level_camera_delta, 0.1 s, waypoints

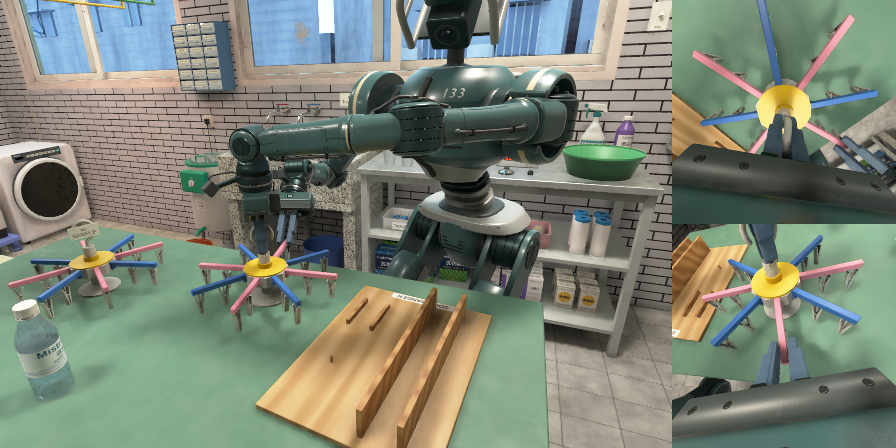R -137 391 894, -12 64 -75, -99 1 17, 13. L -164 344 759, 0 100 0, -14 0 99, 7. Base. Camera 462, -1 37 93, 100 4 0

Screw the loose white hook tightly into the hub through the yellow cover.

R497500500500500501499 L501500499500491500493 B500500500
